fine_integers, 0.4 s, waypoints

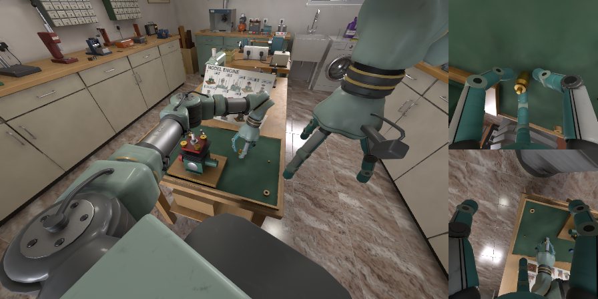R 383 -4 292, 0 0 -100, 0 100 0, 142, tips 0 -82 147, 71 41 147, -71 41 147. L 547 249 32, -25 15 -96, 81 -51 -29, 35, tips 0 26 147, 22 -13 146, -22 -13 147. Base. Head 33 44. Camera 95 46 532, 60 39 -70, 55 -84 0
38334,-425,29199,-25,-31382,11,14210,0,-8185,14667,7072,4082,14673,-7070,4080,14674,54739,24906,3236,-25174,-13955,2135,3539,0,2557,14670,2235,-1280,14642,-2221,-1305,14679,0,0,0,5782,7729

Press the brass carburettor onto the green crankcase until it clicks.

38308,-424,29205,-25,-31380,14,14210,0,-8180,14669,7068,4079,14675,-7068,4079,14675,54745,24912,3253,-25173,-13964,2119,2455,0,1966,14670,1835,-1080,14642,-1721,-1005,14679,-9,13,-2,5788,7729
